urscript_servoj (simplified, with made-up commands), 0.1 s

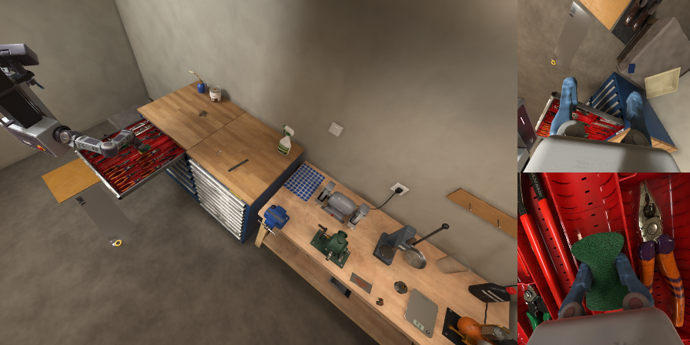R joints 138 92 27 110 61 18 125, 327 -451 921, 31 -11 -94, -35 -94 0, 30. L joints 162 -17 -61 109 -67 -61 95, 297 338 1230, 3 -3 -100, 100 1 3, 72. Torso joints 626. Base. Camera -518 -1591 2342, 57 10 -81, 33 -94 12
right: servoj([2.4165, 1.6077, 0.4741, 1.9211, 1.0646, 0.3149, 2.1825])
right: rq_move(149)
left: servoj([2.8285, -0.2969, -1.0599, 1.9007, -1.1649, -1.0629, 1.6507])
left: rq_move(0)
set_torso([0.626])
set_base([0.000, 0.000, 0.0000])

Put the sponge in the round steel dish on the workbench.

right: servoj([2.2636, 1.3099, 0.4151, 1.7219, 0.8042, 0.1268, 2.2560])
right: rq_move(161)
left: servoj([2.8293, -0.2945, -1.0591, 1.8979, -1.1657, -1.0648, 1.6527])
set_base([0.000, 0.000, -0.0005])
